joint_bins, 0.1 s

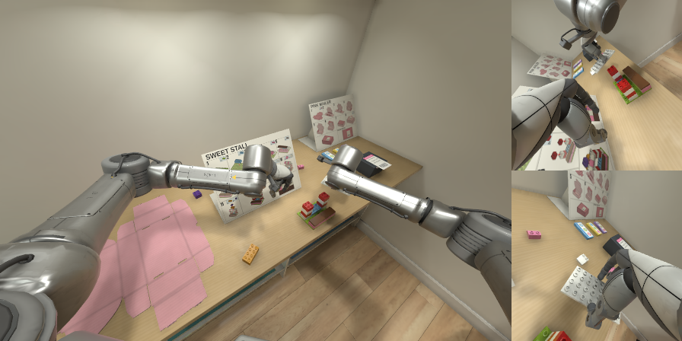R joints 56 44 -63 91 32 -84 90, 754 -253 94, 1 0 -100, 85 -53 1, 34, tips 14 16 126, 16 84 127, 7 49 68, -11 46 60. L joints 66 41 -74 116 42 -64 48, 617 -1 141, 7 6 -100, -71 70 -1, 21, tips 14 -25 134, 17 -77 136, 7 -47 80, -11 -43 71. Torso joints 713. Base. Head 9 40. Camera 141 13 641, 76 12 -64, 16 -99 0

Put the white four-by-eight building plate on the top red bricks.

127 132 128 136 130 133 118 46 128 128 128 128 128 128 128 128 128 128 128 128 128 128 128 128 128 128 128 51 128 128 128 128 128 128 128 128 128 128 128 128 128 128 128 128 128 128
